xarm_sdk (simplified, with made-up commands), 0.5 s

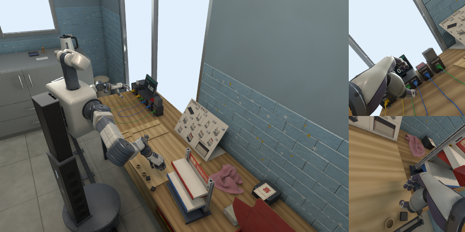R 261 -478 79, 0 4 -100, 60 -80 -3, 38, tips 15 20 124, 23 73 126, 6 73 125, -10 40 66, -22 39 60. L 589 240 191, 53 -31 -79, -73 32 -61, 70, tips 15 -5 125, 24 -89 126, 7 -89 125, -10 -40 66, -22 -39 60. Base. Camera -458 -1179 1176, 64 52 -57, 67 -74 6
right.set_servo_cartesian([260.8, -477.9, 78.6, -178.0, -1.4, 36.7])
right.set_gripper_position(333)
right.move_thumb(15.2, 20.4, 124.3)
right.move_index(23.3, 72.6, 125.6)
right.move_middle(6.3, 73.5, 125.4)
right.move_ring(-9.8, 40.1, 66.0)
right.move_little(-21.6, 39.3, 59.6)
left.set_servo_cartesian([588.6, 239.8, 191.3, -142.4, -3.5, -116.2])
left.set_gripper_position(617)
left.move_thumb(15.3, -4.5, 125.0)
left.move_index(23.7, -89.1, 125.7)
left.move_middle(6.6, -89.3, 125.4)
left.move_ring(-9.7, -40.1, 65.9)
left.move_little(-21.5, -39.4, 59.6)
base.move(0.0, 0.0, 0.0)

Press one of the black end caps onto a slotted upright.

right.set_servo_cartesian([167.5, -542.6, 94.6, -180.0, -0.1, 16.7])
right.set_gripper_position(334)
right.move_thumb(15.4, 20.0, 125.0)
right.move_index(23.3, 72.8, 125.6)
right.move_middle(6.3, 73.6, 125.5)
right.move_little(-21.4, 39.4, 59.7)
left.set_servo_cartesian([588.2, 240.0, 191.5, -142.5, -3.4, -116.2])
left.set_gripper_position(616)
left.move_thumb(15.2, -4.1, 124.5)
left.move_index(23.6, -88.9, 125.6)
left.move_middle(6.6, -89.0, 125.4)
left.move_ring(-9.7, -40.1, 66.2)
left.move_little(-21.3, -38.9, 59.6)
